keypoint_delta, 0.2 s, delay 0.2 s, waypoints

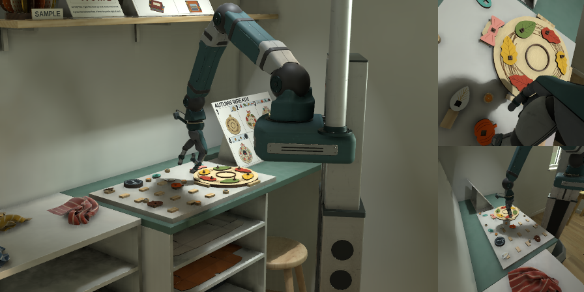R -114 582 2080, -47 80 -37, 70 60 39, 29, tips 15 16 124, 15 76 125, 6 43 74. Base. Camera 676, 0 24 97, 100 0 0

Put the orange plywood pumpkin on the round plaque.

R457486468517540563548513501t500499500i500502500m500500501 B500500500
